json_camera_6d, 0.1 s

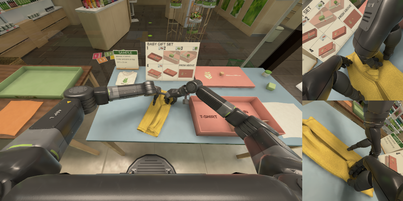R 133 17 723, 0 60 80, -92 -31 23, 10, tips 15 34 125, 21 59 125, 4 59 125, -12 60 122, -28 62 110. L 41 -17 749, 0 60 80, -38 74 -56, 96, tips 15 10 124, 21 -104 125, 4 -104 126, -13 -104 122, -27 -100 104. Base. Head 0 52. Camera 615, 0 -60 -80
{"right": {"position": [0.133, 0.017, 0.723], "rotation": [-0.389, 0.740, -0.548, -0.921, -0.313, 0.232], "gripper": 0.010, "thumb": [0.015, 0.034, 0.125], "index": [0.021, 0.059, 0.125], "middle": [0.004, 0.059, 0.125], "ring": [-0.012, 0.060, 0.122], "little": [-0.028, 0.062, 0.110]}, "left": {"position": [0.041, -0.017, 0.749], "rotation": [0.926, 0.302, -0.228, -0.378, 0.738, -0.559], "gripper": 0.096, "thumb": [0.015, 0.010, 0.124], "index": [0.021, -0.104, 0.125], "middle": [0.004, -0.104, 0.126], "ring": [-0.013, -0.104, 0.122], "little": [-0.027, -0.100, 0.104]}, "base": [0.000, 0.000, 0.000], "head": [-0.002, 0.909]}

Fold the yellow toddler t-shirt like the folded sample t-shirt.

{"right": {"position": [0.133, 0.019, 0.726], "rotation": [-0.389, 0.740, -0.549, -0.921, -0.313, 0.232], "gripper": 0.010, "thumb": [0.015, 0.034, 0.125], "index": [0.021, 0.060, 0.126], "middle": [0.004, 0.059, 0.125], "ring": [-0.012, 0.060, 0.122], "little": [-0.028, 0.062, 0.110]}, "left": {"position": [0.041, -0.017, 0.749], "rotation": [0.926, 0.302, -0.228, -0.378, 0.738, -0.559], "gripper": 0.096, "thumb": [0.015, 0.010, 0.123], "index": [0.021, -0.103, 0.125], "middle": [0.004, -0.104, 0.126], "ring": [-0.013, -0.104, 0.121], "little": [-0.028, -0.103, 0.103]}, "base": [0.000, 0.000, 0.000], "head": [-0.001, 0.909]}
